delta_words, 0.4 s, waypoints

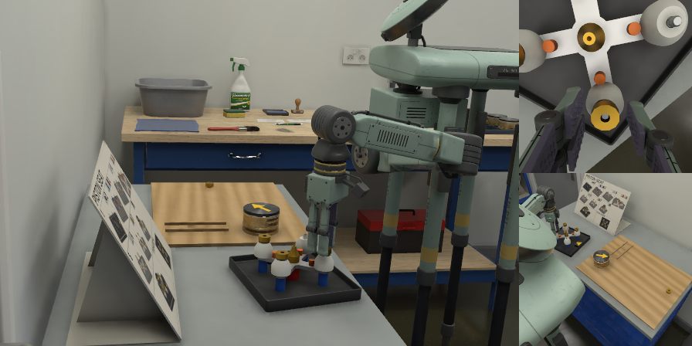R 156 459 1224, 0 100 1, 57 0 82, 38. Base. Camera 1415, 1 25 97, 100 -5 0

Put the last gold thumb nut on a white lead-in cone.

R left 11 up 38 away 27 ccw 3 open 3 B500500500
